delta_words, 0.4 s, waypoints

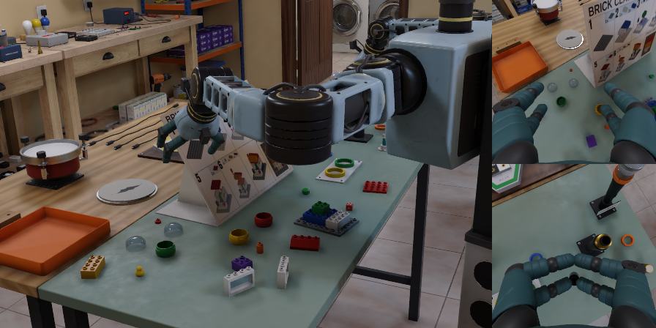R 337 475 1949, -27 89 36, 80 -1 61, 0, tips 19 -6 109, 19 7 109, -19 11 110, -19 -11 110. L -137 411 1229, -31 72 62, 89 0 45, 85, tips 19 50 131, 19 -51 131, -19 -50 131, -19 50 131. Base. Camera 669, -1 35 94, 100 4 0

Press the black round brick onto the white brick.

R left 39 down 23 near 146 ccw 17t500502500i500498499m500496498r500504498 L right 0 open 1t500500500i500500500m500500500r500500500 B500500500
